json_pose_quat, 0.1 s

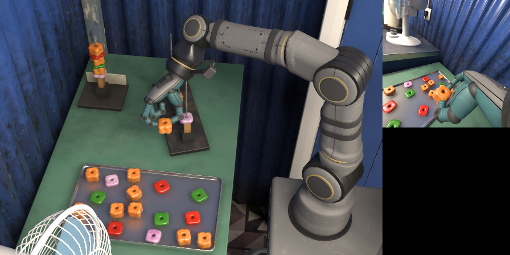R 430 -27 953, -16 37 -91, 91 41 0, 14, tips 15 21 90, 15 57 91, 6 37 54. Base. Camera 260 753 1814, 10 -67 -74, -99 -14 0
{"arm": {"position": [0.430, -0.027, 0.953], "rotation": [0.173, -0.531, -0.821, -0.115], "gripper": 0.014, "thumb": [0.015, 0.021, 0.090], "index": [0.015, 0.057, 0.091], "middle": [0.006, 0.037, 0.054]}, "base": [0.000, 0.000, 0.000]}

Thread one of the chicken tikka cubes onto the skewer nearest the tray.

{"arm": {"position": [0.415, -0.082, 0.990], "rotation": [0.180, -0.499, -0.841, -0.105], "gripper": 0.000, "thumb": [0.015, 0.023, 0.089], "index": [0.015, 0.052, 0.090], "middle": [0.006, 0.037, 0.053]}}
